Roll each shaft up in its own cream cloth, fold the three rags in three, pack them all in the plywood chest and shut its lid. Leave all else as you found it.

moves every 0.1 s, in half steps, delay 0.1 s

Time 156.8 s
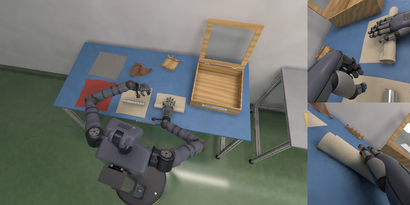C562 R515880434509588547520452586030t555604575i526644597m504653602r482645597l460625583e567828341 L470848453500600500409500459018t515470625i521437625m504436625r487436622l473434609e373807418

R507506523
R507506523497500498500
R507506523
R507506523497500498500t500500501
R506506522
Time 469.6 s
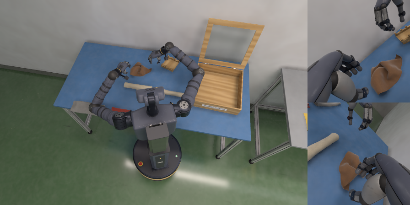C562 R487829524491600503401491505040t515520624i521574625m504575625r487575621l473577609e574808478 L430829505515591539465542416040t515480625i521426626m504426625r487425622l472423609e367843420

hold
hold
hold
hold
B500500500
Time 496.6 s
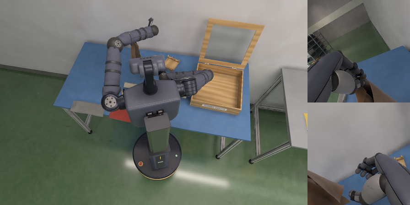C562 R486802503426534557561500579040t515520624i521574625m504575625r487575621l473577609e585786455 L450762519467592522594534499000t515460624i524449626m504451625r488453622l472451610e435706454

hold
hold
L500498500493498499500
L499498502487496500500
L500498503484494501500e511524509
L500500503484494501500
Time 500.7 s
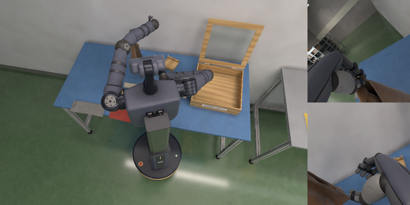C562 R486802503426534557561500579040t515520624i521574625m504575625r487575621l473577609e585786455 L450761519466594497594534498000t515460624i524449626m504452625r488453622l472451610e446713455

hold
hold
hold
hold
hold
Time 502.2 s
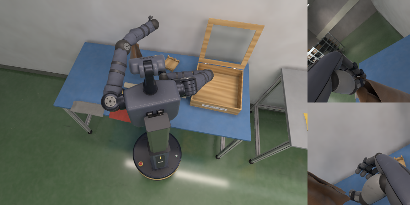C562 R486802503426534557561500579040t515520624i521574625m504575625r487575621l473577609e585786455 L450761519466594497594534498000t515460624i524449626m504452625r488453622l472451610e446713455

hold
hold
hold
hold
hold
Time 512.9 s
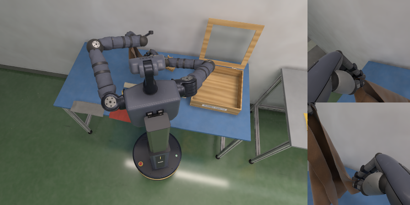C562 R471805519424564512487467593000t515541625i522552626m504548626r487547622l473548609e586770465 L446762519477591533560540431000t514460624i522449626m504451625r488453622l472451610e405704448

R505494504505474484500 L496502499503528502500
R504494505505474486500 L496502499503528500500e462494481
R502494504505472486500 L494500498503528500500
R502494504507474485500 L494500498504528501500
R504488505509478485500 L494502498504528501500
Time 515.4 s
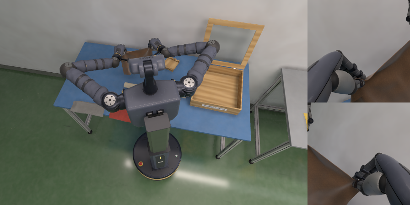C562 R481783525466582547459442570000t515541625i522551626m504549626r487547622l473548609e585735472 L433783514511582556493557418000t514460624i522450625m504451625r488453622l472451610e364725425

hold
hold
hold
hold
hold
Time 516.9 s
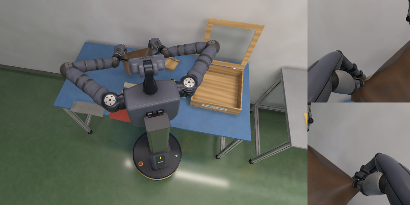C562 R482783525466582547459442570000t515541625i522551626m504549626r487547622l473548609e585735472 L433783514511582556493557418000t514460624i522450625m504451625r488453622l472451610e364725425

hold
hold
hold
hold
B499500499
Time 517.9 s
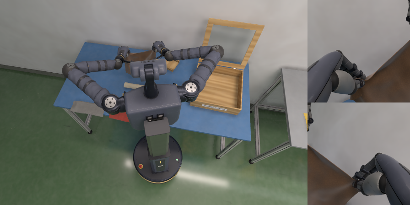C562 R495784513470582549464443574000t515541625i522552626m504549626r487547622l473548609e594735452 L445784506515582555487557419000t514460624i522450625m504451625r488453622l472451610e371726421

B441502454
B438503452
L496502502 B439503453
B442502457
B448502463
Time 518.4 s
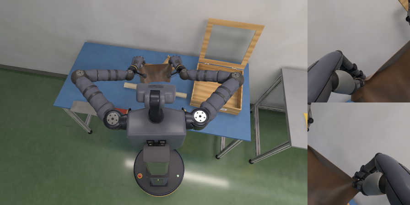C562 R524783476479581554477442578000t515541625i522552626m504548626r487547622l473548609e611735399 L474783477524582552473557423000t514460624i522451625m504451625r488453622l472451610e386725409

B457501468
L498502503 B468501476
B481501486
R496506512 L497506510 B492500494
B491500498
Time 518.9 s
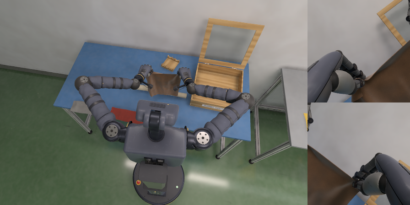C562 R534782457483581556484442580000t515541625i522552626m504548626r487547622l473548609e615735375 L485782463528582550467558425000t514460624i522451625m504451625r488453622l472451610e391726402

R498504509 B480500496
B466501493
B455501490
B447501490
B441501489
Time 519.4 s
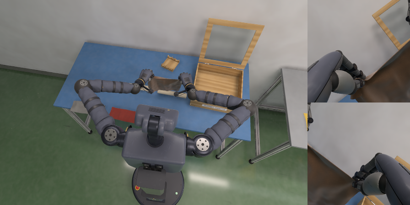C562 R537784440485582555486443581000t515541625i522552626m504548626r487547622l473548609e615735351 L487784447530582549464557426000t514460624i522451625m504451625r488453622l472451610e390725385

L495494484 B437501488
B438501488
B442501488
B449501489
B459501492
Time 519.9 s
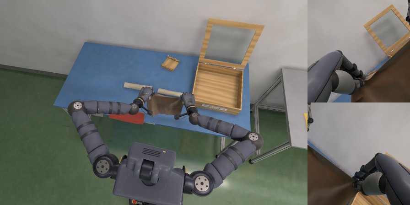C562 R538783403488581557490442581000t515541625i522552626m504548626r487547622l473548609e612735314 L489783412532582548461557428000t514460624i522451625m504451625r488453622l472451610e391726358

B470500495
B482500498
hold
hold
hold
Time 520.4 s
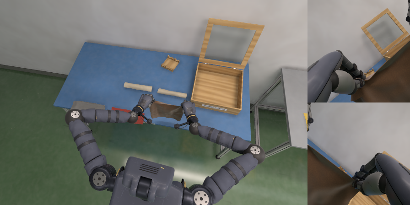C562 R537782394488581557490442581000t515541625i522552626m504548626r487547622l473548609e611735305 L488782403533582548461558428000t514460624i522451625m504451625r488453622l472451610e390726350

hold
hold
hold
hold
hold
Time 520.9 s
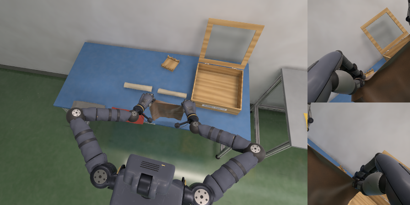C562 R538783394488581557491442581000t515541625i522552626m504548626r487547622l473548609e611735304 L489783404533582547460558429000t514460624i522451625m504451625r488453622l472451610e390725351

R501502506
hold
hold
hold
hold
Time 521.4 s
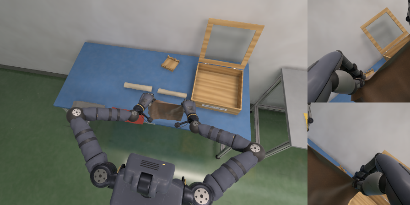C562 R538783394488581557491442581000t515541625i522552626m504548626r487547622l473548609e611735304 L489783404533582547460557428000t514460624i522451625m504451625r488453622l472451610e390726351

hold
hold
hold
hold
hold
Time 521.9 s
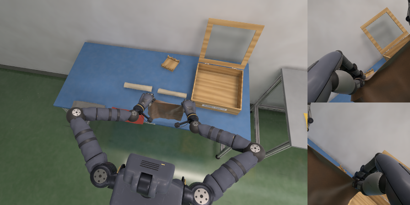C562 R538783395488582557491442581000t515541625i522552626m504548626r487547622l473548609e611735304 L489783404533582547460557428000t514460624i522451625m504451625r488453622l472451610e390726351

hold
hold
hold
hold
hold
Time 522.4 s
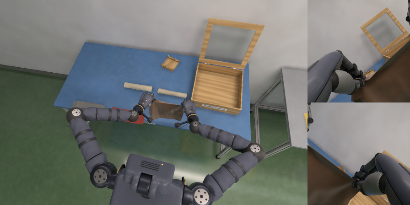C562 R538783394488582557491442581000t515541625i522552626m504548626r487547622l473548609e611735304 L489783404533582547460557428000t514460624i522451625m504451625r488453622l472451610e390726351

hold
hold
hold
hold
hold
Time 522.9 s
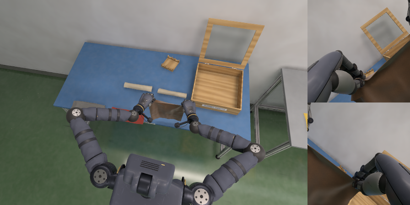C562 R538783394488582557491442581000t515541625i522552626m504548626r487547622l473548609e611735304 L489783404533582547460557428000t514460624i522451625m504451625r488453622l472451610e390726351

hold
hold
hold
hold
hold
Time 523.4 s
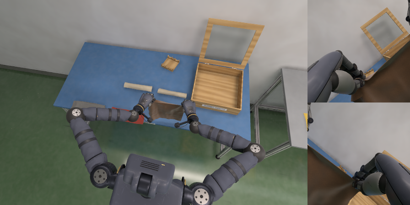C562 R538783394488582557491442581000t515541625i522552626m504548626r487547622l473548609e611735304 L489783404533582547460557428000t514460624i522451625m504451625r488453622l472451610e390726351

hold
hold
hold
hold
hold
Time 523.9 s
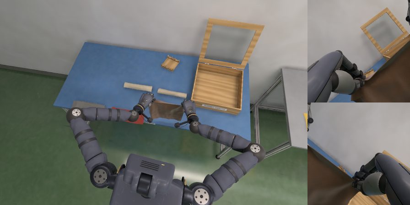C562 R538783394488582557491442581000t515541625i522552626m504548626r487547622l473548609e611735304 L489783404533582547460557428000t514460624i522451625m504451625r488453622l472451610e390726351

hold
hold
hold
hold
hold
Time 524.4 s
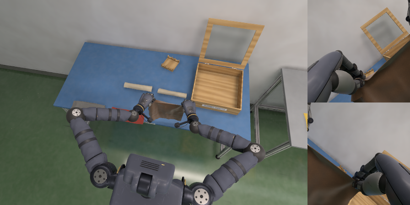C562 R538783394488582557491442581000t515541625i522552626m504548626r487547622l473548609e611735304 L489783404533582547460557428000t514460624i522451625m504451625r488453622l472451610e390726351

hold
hold
hold
hold
hold
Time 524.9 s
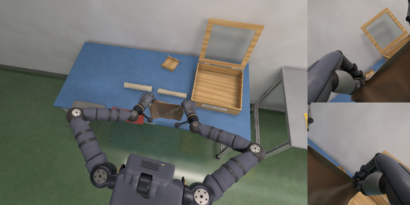C562 R538783394488582557491442581000t515541625i522552626m504548626r487547622l473548609e611735304 L489783404533582547460557428000t514460624i522451625m504451625r488453622l472451610e390726351

L500498500
Re501502498 Le498502499
Re501506498 Le498504496
R500498500e501506496 Le496506495
Re501508496 Le498506493
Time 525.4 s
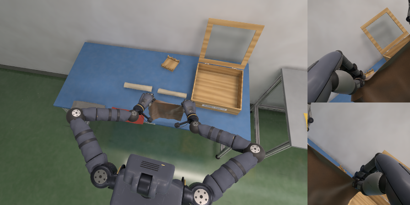C562 R538783394488582557491442581000t515541625i522552626m504548626r487547622l473548609e611736304 L489783404533582547460557428000t514460624i522451625m504451625r488453622l472451610e390726350

Re501510496 Le498508493
Re501512496 Le496510492
Re499512494 Le496510492
Re501512493 Le496512489
Re499514492 Le497512488
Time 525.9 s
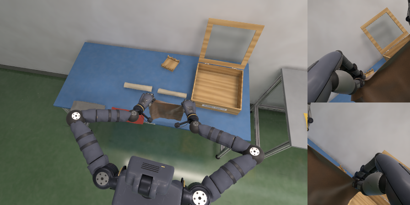C562 R538783395488581557491442581000t515541625i522552626m504548626r487547622l473548609e611739303 L489783404533582547460557428000t514460624i522451625m504451625r488453622l472451610e389729348

Re499516492 Le497514488
Re499516492 Le497514488
Re499516492 Le497514488
Re499516492 Le498514486
Re497516490 Le498514486
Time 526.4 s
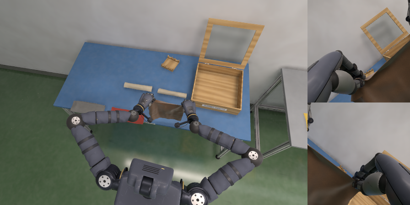C562 R538783394488581557491442581000t515541625i522552626m504548626r487547622l473548609e611744300 L489783404533582547460557428000t513460624i522451625m504451625r488453622l472451610e388733344

Re496516492 Le498514486
Re498516493 Le498512486
Re498514493 Le500512487
Re498512493 Le499512489
Re496510495 Le500510490
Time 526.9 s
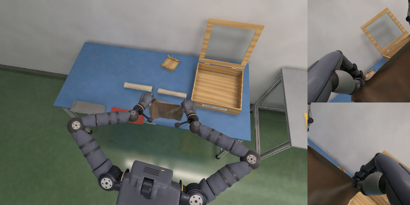C562 R538783394488581557491442581000t515541625i522552626m504548626r487547622l473548609e610747299 L489783404533582547460557428000t513460624i522451625m504451625r488453622l472451610e388736341

Re498510496 L500500497e501508493
R500502500e500508497 Le499506494
Re500506497 L500502500
hold
L500500500
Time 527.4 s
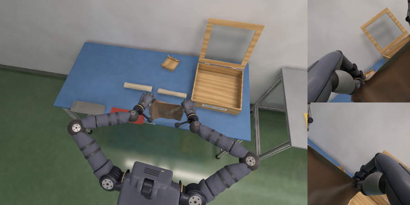C562 R538783395488582557491442581000t515541625i522552626m504548626r487547622l473548609e610750297 L489783404533582547460557428000t513460624i522451625m504451625r488453622l472451610e388739339

hold
hold
hold
hold
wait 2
R506502518502502501500 L507502521501498498500
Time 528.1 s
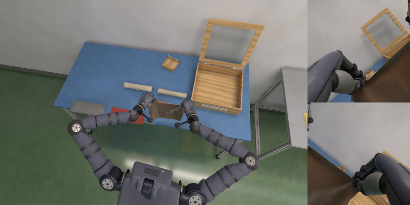C562 R538783395488582557491442581000t515541625i522552626m504548626r487547622l473548609e610750298 L489783404533582547460557428000t513460624i522451625m504451625r488453622l472451610e388738339

R514506541 L514506541
R518508552503502500500 L516508551501498498500
R518508552504502501500 L515508552502498497500e526512522
R516506548504504501500 L516506548505498496500e527510521
R516504545504504501500 L516504545504498498500
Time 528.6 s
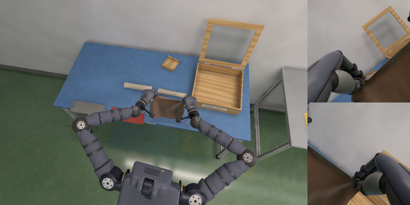C562 R541785406489580559493440580000t515541625i522552626m504548626r487547622l473548609e607752303 L492785416533580549463559429000t513460624i522451625m504451625r488453622l472451610e395741345

R514504547503502502500e487506523 L514504547502496497500
R516506548503502502500e487508523 L515506549502496497500
R518508549504504501500e486512525 L516508551504498498500
R518508549504504501500e486514525 L515506549504498498500
R516504548504502501500e483510525 L516504548502498497500
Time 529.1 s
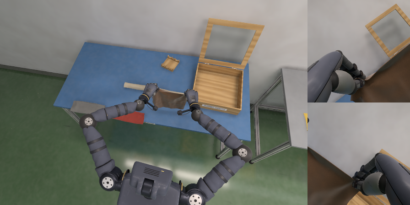C562 R546786420489578562496438578000t515541625i522552626m504548626r487547622l473548609e603755310 L496786430534578552465562429000t514460624i522451625m504451625r488453622l472451610e403745351

R514504547504504501500 L516504548502498497500
R514506547504504501500 L514506547504496495500
R516506548503502502500 L514506547
R518506549503502502500 L516506548504498498500
R516506548504504501500 L516504548504498498500
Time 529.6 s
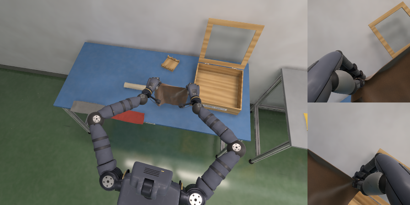C562 R550788433490576564499436576000t515541625i522552626m504548626r487547622l473548609e598759317 L500788443535576555469564430000t514460624i522451625m504451625r488453622l472451610e411751356

R517506546504504501500 L516506548502496497500e539520515
R516506548504504501500 L516506548502496497500e543516513
R516506548 L516506548504498498500e543522513
R514504544504502501500 L514506544504498498500e539526512
R509502527 L506502528e524518508
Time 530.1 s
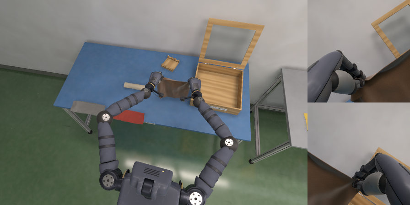C562 R554789447491574566501433575000t515541625i522552626m504548626r487547622l473548609e590763324 L505789457535574557472567431000t514460624i522451625m504451625r488453622l472451610e423756360

Le508506503
L500498497
hold
hold
hold
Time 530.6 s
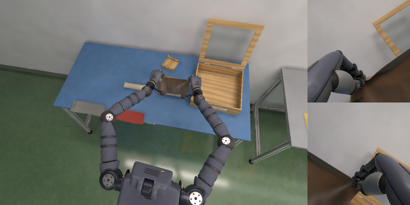C562 R554789449491573567502432574000t515541625i522552626m504548626r487547622l473548609e590764325 L505789459535573558472567431000t514460624i522451625m504451625r488453622l472451610e423757361

hold
hold
hold
hold
hold
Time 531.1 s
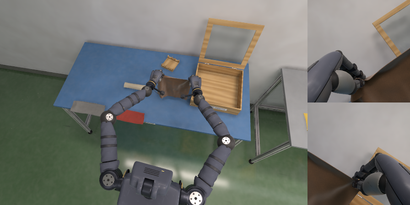C562 R554790449491573567502432574000t515541625i522552626m504548626r487547622l473548609e590764325 L505790459535574558472567431000t514460624i522451625m504451625r488453622l472451610e423757361

hold
hold
hold
hold
hold
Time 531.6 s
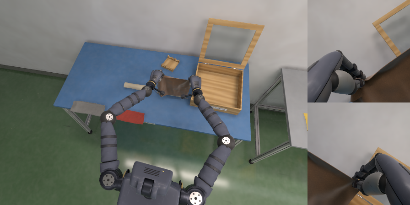C562 R555790449491573567502432574000t515541625i522552626m504548626r487547622l473548609e590764325 L505790459535574558472567431000t514460624i522451625m504451625r488453622l472451610e423757361

hold
hold
hold
hold
hold
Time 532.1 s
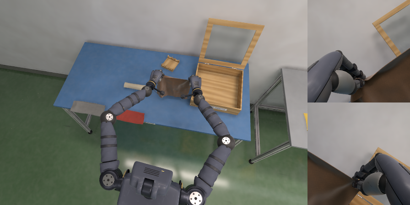C562 R555790449491573567502432574000t515541625i522552626m504548626r487547622l473548609e590764325 L505790459535574558472567431000t514460624i522451625m504451625r488453622l472451610e423757361

hold
hold
hold
hold
hold
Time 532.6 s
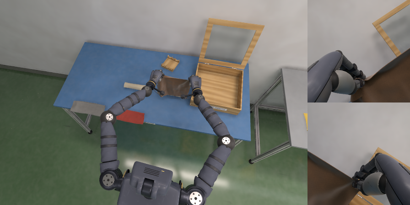C562 R555790449491573567502432574000t515541625i522552626m504548626r487547622l473548609e590764325 L505790459535574558472567431000t514460624i522451625m504451625r488453622l472451610e423757361

hold
hold
hold
hold
hold
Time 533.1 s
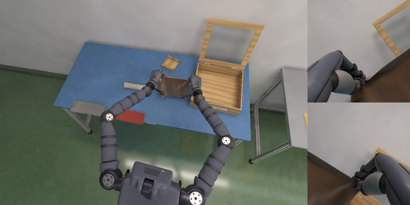C562 R554790449491573567502432574000t515541625i522552626m504548626r487547622l473548609e590764325 L505790459535574558472567431000t514460624i522451625m504451625r488453622l472451610e423757361

hold
R497518488498504499500 L499518489500498500500
R494538475498506499500 L496536476500496500500
R494544472e520530490 L492544474502494501500e480520502
R492542474501504498500e517526491 L492542474502494501500e483520502
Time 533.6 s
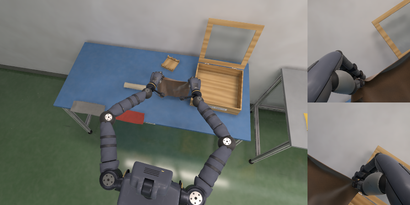C562 R554795445493574567503433574000t515541625i522552626m504548626r487547622l473548609e593768323 L504795456534574559474567431000t514460624i522451625m504451625r488453622l472451610e420761361

R492542471501506498500 L493542469502496501500e480524502
R492542468501504498500 L492542468502496501500
R493540467504500498500 L492540468503498500500
R493540467 L493540467504500498500
R493540467503500500500 L493540467
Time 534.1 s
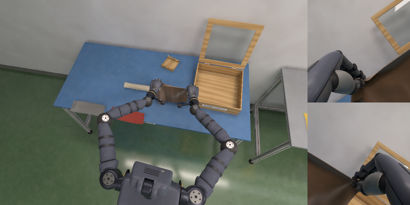C562 R552806437496572569504431572000t516541625i522552626m504548626r487547622l473548609e598777319 L502806448531572562476569432000t514460624i522451625m504451625r488453622l472451610e414768361

R491538465506500499500 L491538465503500500500e481522498
R491538465506500499500 L491538465506500499500e480526497
R491538465504500498500 L491538465506500499500e484526498
R493540467504500498500 L493540467504500498500
R493540467504500501500e509528485 L493540467504500498500
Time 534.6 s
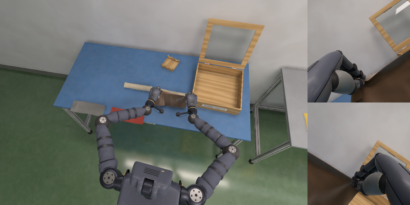C562 R550817428497569572503428569000t516541625i522552626m504548626r487547622l473548609e602786315 L500816438531569565476572435000t514460624i522451625m504451625r488453622l472451610e409776360

R493538467504500501500e509522485 L493540467
R491538465504500498500 L491540465504502501500
R490540464504500498500 L491540465506500499500
R491538465506500499500 L491538465506500499500
R494538465506500499500 L493538464504500498500
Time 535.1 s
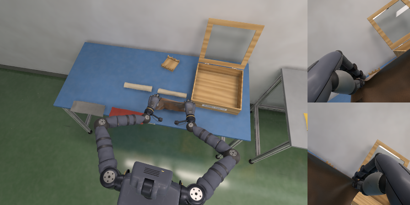C562 R548827418497566575503425566000t516541625i522552626m504548626r487547622l473548609e604794310 L499827429532566568477575438000t514460624i522451625m504451625r488453622l472451610e406784359

R493538464504500498500 L493538464504500498500e494526495
R491538463504500498500 L491538465506500499500e494522495
R493538464506500499500 L491536465506500499500e496526495
R491538465506500499500 L493538464506500499500e495530494
R491538465506500499500 L493538464506500499500e499530494
